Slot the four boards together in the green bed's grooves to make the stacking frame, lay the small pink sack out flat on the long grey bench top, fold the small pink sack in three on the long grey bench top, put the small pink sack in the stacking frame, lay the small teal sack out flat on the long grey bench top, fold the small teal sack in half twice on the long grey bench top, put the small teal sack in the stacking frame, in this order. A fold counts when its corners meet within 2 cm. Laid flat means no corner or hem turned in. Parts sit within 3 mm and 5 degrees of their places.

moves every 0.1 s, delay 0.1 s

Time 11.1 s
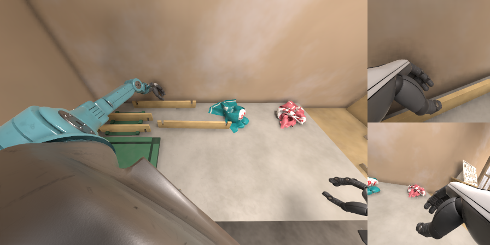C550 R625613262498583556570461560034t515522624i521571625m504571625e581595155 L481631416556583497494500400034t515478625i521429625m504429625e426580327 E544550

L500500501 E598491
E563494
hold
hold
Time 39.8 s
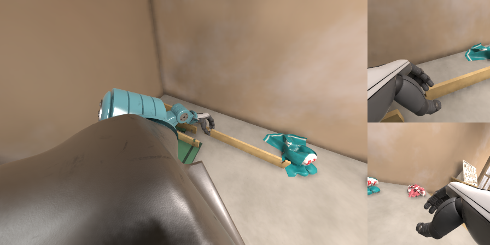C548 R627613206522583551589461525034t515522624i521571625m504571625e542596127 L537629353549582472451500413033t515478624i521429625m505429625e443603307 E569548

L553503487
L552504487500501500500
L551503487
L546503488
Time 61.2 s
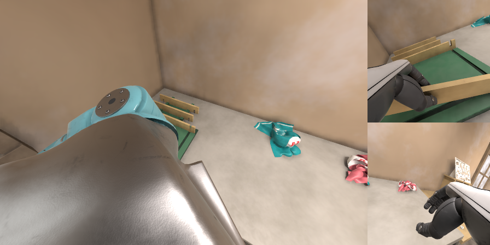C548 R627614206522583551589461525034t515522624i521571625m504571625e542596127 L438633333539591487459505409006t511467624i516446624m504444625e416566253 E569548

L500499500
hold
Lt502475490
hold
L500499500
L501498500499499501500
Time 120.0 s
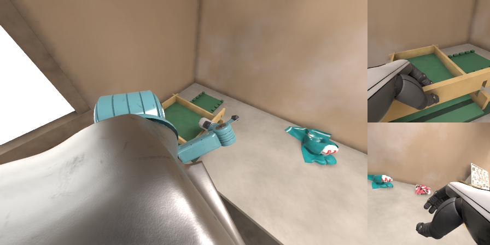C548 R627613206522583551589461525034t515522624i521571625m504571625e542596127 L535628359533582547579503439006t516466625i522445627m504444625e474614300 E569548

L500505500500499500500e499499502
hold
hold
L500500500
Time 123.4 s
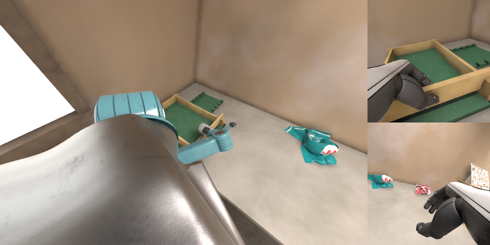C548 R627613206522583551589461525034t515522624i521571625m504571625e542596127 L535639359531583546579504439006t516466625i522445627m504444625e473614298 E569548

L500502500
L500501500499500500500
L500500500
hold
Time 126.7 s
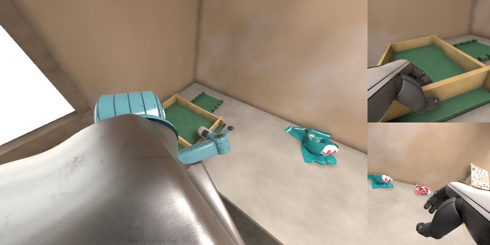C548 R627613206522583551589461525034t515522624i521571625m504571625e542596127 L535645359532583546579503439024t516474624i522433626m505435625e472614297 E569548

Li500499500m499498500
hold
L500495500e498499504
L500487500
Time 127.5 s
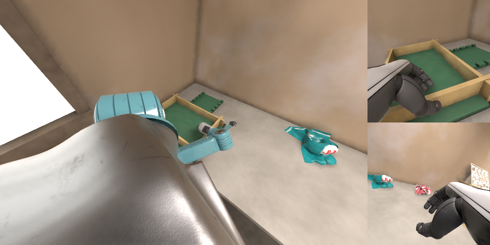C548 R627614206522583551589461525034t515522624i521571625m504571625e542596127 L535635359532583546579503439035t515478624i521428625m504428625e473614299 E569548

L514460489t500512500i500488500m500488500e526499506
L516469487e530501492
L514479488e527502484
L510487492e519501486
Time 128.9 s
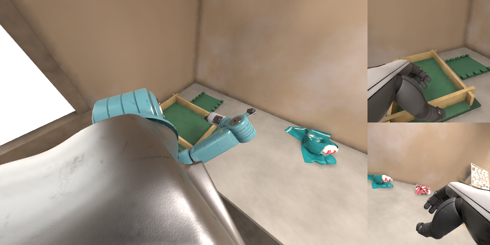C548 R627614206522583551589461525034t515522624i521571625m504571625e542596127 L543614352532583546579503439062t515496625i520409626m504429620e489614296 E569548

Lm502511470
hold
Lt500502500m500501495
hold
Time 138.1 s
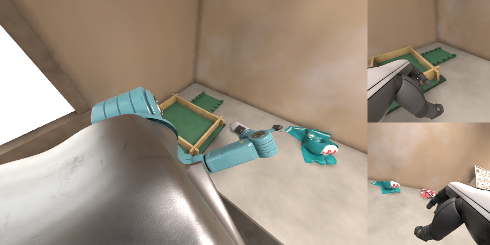C548 R619610210518580558587460528028t515517624i515576625m506543575e538595125 L572622342543583535560502420028t515484624i516424625m506456575e500612293 E569548

R487495505502497500500t500501500i500497500m500500499 L547513483500513499500t500499500e520492505
R487496505503497500500t500502500 L547513484500513499500i500503500e521491512
R487496505503497500500t500505499i500494499 L546513485499513499500t500490498i500511498m500500498e522489510
R488496505503497500500t500500501i500501500m500500501 L546513485499513499500t500499500i500502500m501500500e523487513
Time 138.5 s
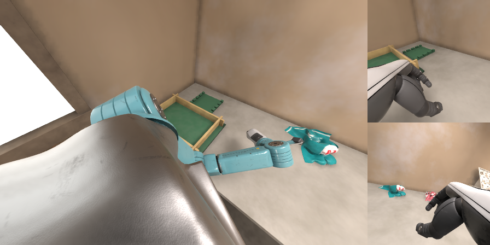C548 R613608212516577561586458530021t515521624i515571625m506543573e536593123 L593628334550583526544502410025t515481624i516427626m506457574e509608295 E569548

R488496505503497500500 L544512485499512499500t500499500i500498500e524484517
R490496504503497500500t500497501 L537511488499510499500t500503501m500500501e521486512
R492497503502497500500 L530509491499508499500i499497500
R494498502 L521506493499506500500
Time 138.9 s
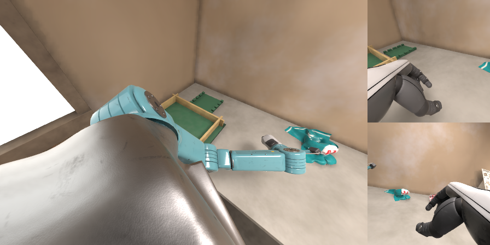C548 R609607214514575565584457532020t515522625i515571625m506543574e534592121 L608632329553583518531501405022t515479624i516428625m507457574e519602300 E569548

R496499501 L513503496500504500500
L506502498
hold
hold
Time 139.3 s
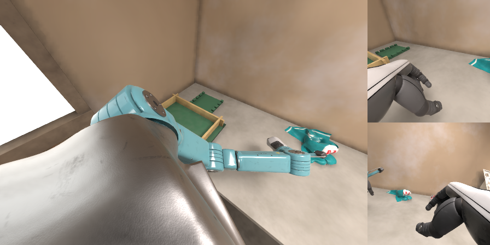C548 R607606214513575565584457533021t515522625i515572625m506543574e533592120 L615634326554583515525501403023t515480624i515427625m506457574e523600299 E569548

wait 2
B503497500
B508492500
L501500499 B514486501
B519480502
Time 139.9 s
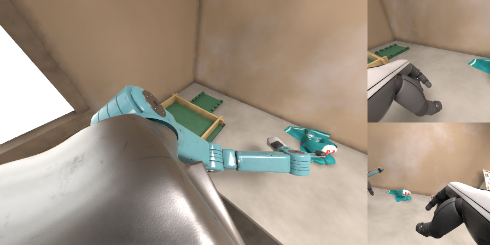C548 R607606214513575565584456533021t515522625i515572625m506543574e534592120 L615634326555582515525500403023t515480624i515427625m506457574e523600299 E569548

B525475502
B529470502
B533465502
B537461502
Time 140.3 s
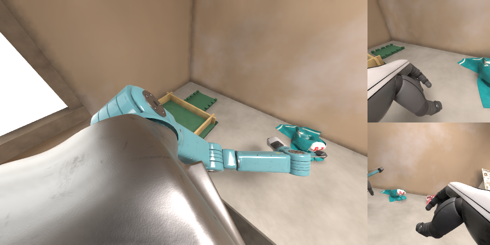C548 R607606214513575565584456533021t515522625i515572625m506543574e536592119 L615634326555582515525500403023t515480624i515427625m506457574e525600298 E569548

B541458502
B544455503
B546452503
B547451503
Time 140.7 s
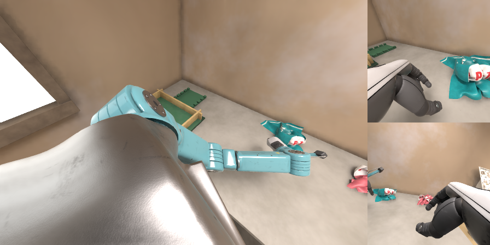C548 R607606214513575565584457533021t515522625i515572625m506543574e537592119 L615634326555583515525500403023t515480624i515427625m506457574e526600297 E569548

B548450503
B549450503
B548450503
B547451503
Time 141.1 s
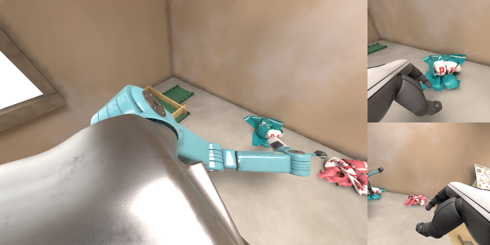C548 R607606214513575565584457533021t515522625i515572625m506543574e537592119 L615634326555583515525500403023t515480624i515427625m506457574e526600297 E569548

B545453503
B543456503
B540459502
B536463502
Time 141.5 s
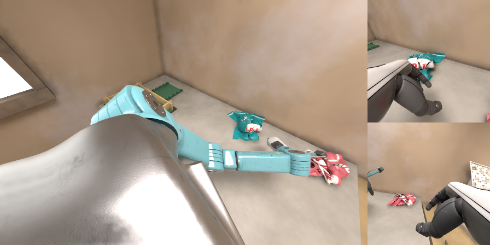C548 R607606214513575565584457533021t515522625i515572625m506543574e533592121 L615634326554583515525500403023t515480624i515427625m506457574e522600299 E569548

B532467502
B528471502
B523476501
B518481501
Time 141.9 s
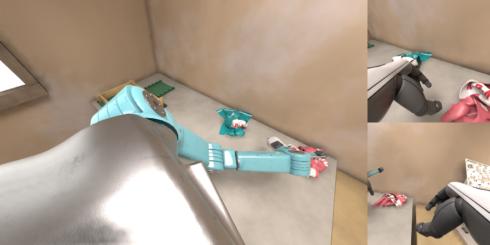C548 R607606214513575565584457533021t515522625i515572625m506543574e533592121 L615634326554583515525500403023t515480624i515427625m506457574e522600299 E569548

B512487501
B507493501
hold
hold
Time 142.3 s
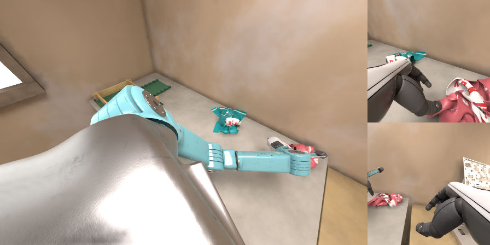C548 R607606214513575565584457533021t515522625i515572625m506543574e533592121 L615634326554583515525501403023t515480624i515427625m506457574e522600299 E569548

hold
R500500500
hold
hold
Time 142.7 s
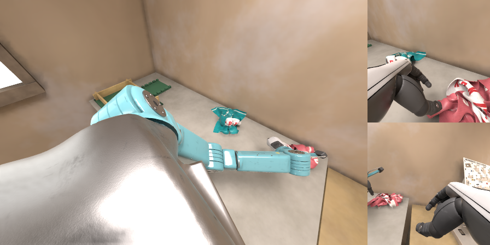C548 R607606214513575565584457533021t515522625i515572625m506543574e533592121 L615634326554583515525500403023t515480624i515427625m506457574e523600299 E569548

hold
E493499
E472497
E441493
E408489
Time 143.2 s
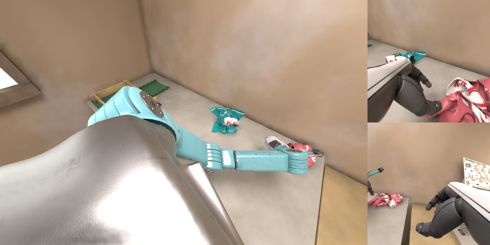C548 R607606218511575566583457536021t515522625i515572625m506543574e537592122 L612634330554583517529500404023t515480624i515427625m506457574e520600300 E567547

E383486
E372484
E377485
E398487
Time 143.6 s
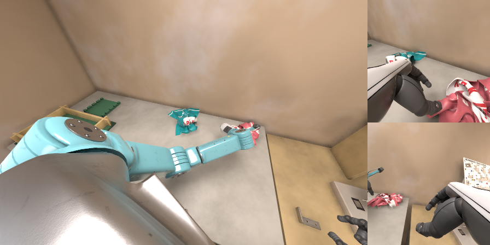C545 R602608265481575564559457568021t515522625i515572625m506543574e581593148 L557635368541583538568500426023t515480624i515427625m506457574e488601301 E541544

E431492
hold
hold
hold
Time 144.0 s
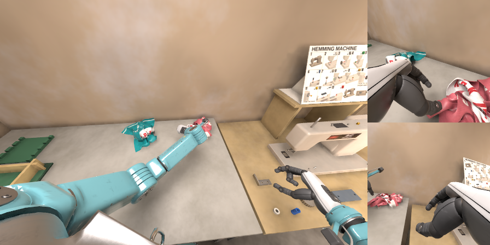C542 R583608298459575553531457585021t515522625i515572625m506543574e604594181 L504636378525583551589500455023t515480624i515427625m506457574e464602291 E520542

hold
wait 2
L500501500
L500508500
L499516499
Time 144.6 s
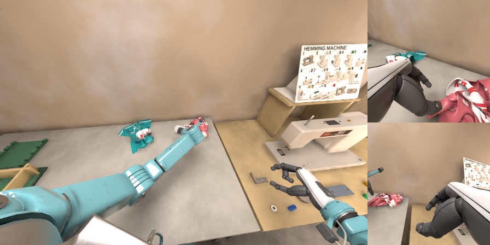C542 R582608300459575552529457585021t515522625i515572625m506543574e605594183 L502636378524583551590500457023t515480624i515427625m506457574e463602290 E519542

L499527499
L499533499
L499528499
L499519499
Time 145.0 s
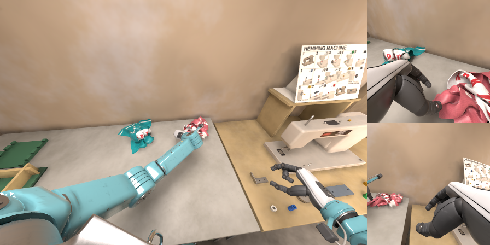C542 R582608300459575552529457585021t515522625i515572625m506543574e605594183 L501647378524583551590500457023t515480624i515427625m506457574e463602289 E519542

L500513500
L500512500
L500509500
L500506500e497498504
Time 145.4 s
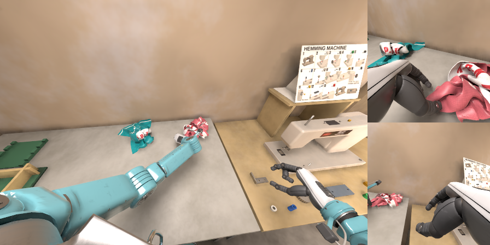C542 R582608300459575552529457585021t515522625i515572625m506543574e605594183 L501654378524583551590500457023t515480624i515427625m506457574e465602289 E519542

hold
hold
hold
Lt500494500i500504500
hold
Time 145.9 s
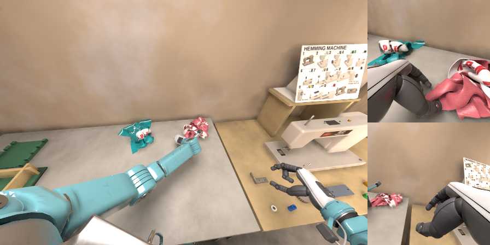C542 R582608300459575552529457585021t515522625i515572625m506543574e605594183 L501655378524583551590500457023t515480624i515427625m506457574e464602290 E519542

Li500504500
Lt500495500i500505500
Lt500496500
Lt500496500i500505500
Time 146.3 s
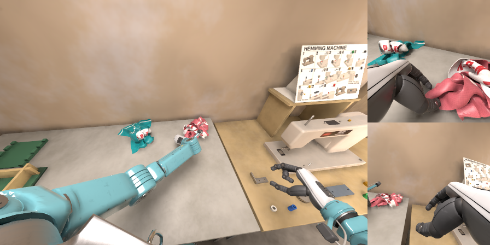C542 R582608300459575552529457585021t515522625i515572625m506543574e605594183 L501655378524583551590500457015t515474624i515431625m506457574e464602290 E519542

Lt500496500i500505500
Lt500496500i500505500
Lt499496500i500505500
Lt500496500i501505500
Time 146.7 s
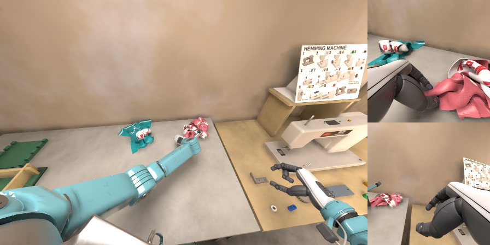C542 R582608300459575552529457585021t515522625i515572625m506543574e605594183 L501655378524583551590500457007t516469624i515437625m506457574e464602290 E519542

Lt500495500i501505500
Lt500495500i501505500
Lt500495500i500505500
Lt500495500i500505500
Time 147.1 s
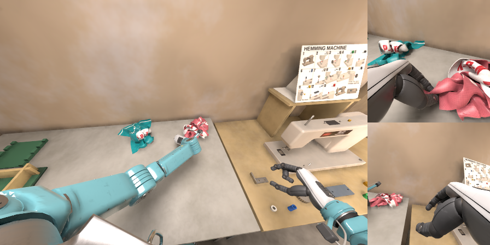C542 R582608300459575552529457585021t515522625i515572625m506543574e605594183 L501655378524583551590500457000t515464625i516442626m506457574e464602290 E519542

Lt500495500i501505500
Lt500494500i501506499
Lt500493499i501507498
Li501508498
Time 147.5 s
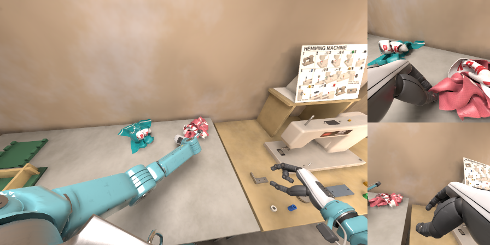C542 R582608300459575552529457585021t515522625i515572625m506543574e605594183 L501655378524583551590500457000t515461625i517445626m506457574e464602290 E519542

Lt500493498
Lt501489496i502512496m500500497
Lt501485494i503516494
Lm500500497
Lm500500497
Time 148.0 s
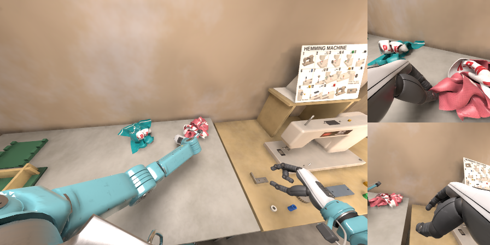C542 R582608300459575552529457585021t515522625i515572625m506543574e605594183 L501655378524583551590500457000t516460625i517446626m506457572e464602290 E519542

Lm500500497
Lm500500497
Lm500500497
Lm500500497
Lm500500497
Lm500500497
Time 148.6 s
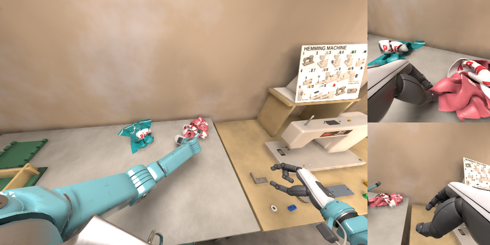C542 R582608300459575552529457585021t515522625i515572625m506543574e605594183 L501655378524583551590500457000t515459625i519447626m506456566e464602290 E519542

hold
Lm500499498
hold
hold
Lm500499499
